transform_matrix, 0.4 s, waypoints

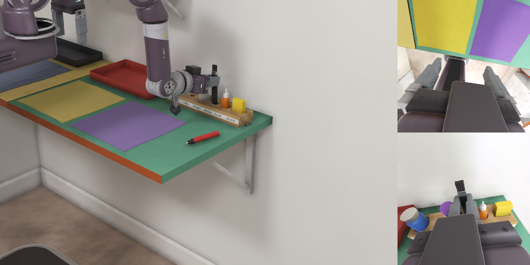R 563 -344 113, 98 -1 -22, -1 -100 1, 15. L 285 -36 253, 0 0 -100, 0 -100 0, 94. Base. Camera -727 -1430 767, 67 59 -44, 66 -75 0
right matrix: 0.222 -0.013 0.975 0.563 0.002 -1.000 -0.014 -0.344 0.975 0.005 -0.222 0.113; gripper: 0.015
left matrix: 1.000 0.000 -0.002 0.285 0.000 -1.000 0.002 -0.036 -0.002 -0.002 -1.000 0.253; gripper: 0.094
base: 0.000 0.000 0.000

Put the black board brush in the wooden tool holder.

right matrix: 0.222 -0.014 0.975 0.563 0.002 -1.000 -0.015 -0.344 0.975 0.005 -0.222 0.102; gripper: 0.000
left matrix: 1.000 0.000 -0.001 0.285 0.000 -1.000 0.002 -0.037 -0.001 -0.002 -1.000 0.253
